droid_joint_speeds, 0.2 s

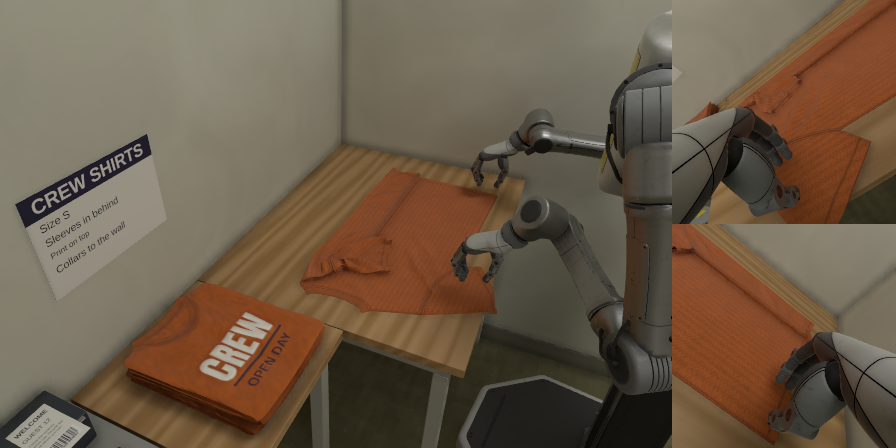R joints -15 36 -13 122 20 -60 18, 438 -368 66, 0 0 -100, 99 14 0, 34, tips 14 25 134, 25 76 135, 7 76 135, -11 76 131. L joints -18 15 -57 125 -38 -83 58, 312 89 70, 0 1 -100, -99 -14 0, 34, tips 14 -26 134, 25 -76 135, 7 -76 135, -11 -77 131. Torso joints 855. Base. Camera 85 1054 854, 45 -69 -56, -84 -54 0

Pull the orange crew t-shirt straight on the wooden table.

[-0.03, -0.01, 0.00, -0.13, 0.01, 0.14, -0.06, 0.67, 0.000, 0.000, 0.000, 0.000, 0.000, 0.000, 0.000, 0.000, 0.000, 0.000, 0.000, 0.000, -0.07, 0.02, -0.02, -0.15, -0.07, 0.17, 0.12, 0.67, 0.000, 0.000, 0.000, 0.000, 0.000, 0.000, 0.000, 0.000, 0.000, 0.000, 0.000, 0.000, 0.000, 0.000, 0.000, 0.00]
